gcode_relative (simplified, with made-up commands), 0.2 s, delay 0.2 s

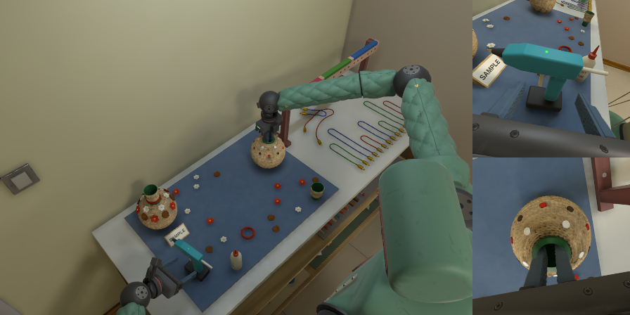R 813 -388 937, 0 0 -100, -6 -100 0, 14. L 606 227 906, 13 -86 -50, -99 -15 0, 78. Base. Camera 53 427 2083, 51 -42 -75, -67 -74 -4

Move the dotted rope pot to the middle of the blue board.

T1 G91 G1 X0.0 Y0.0 Z0.0 A0.0 B0.0 C0.0 S15.0
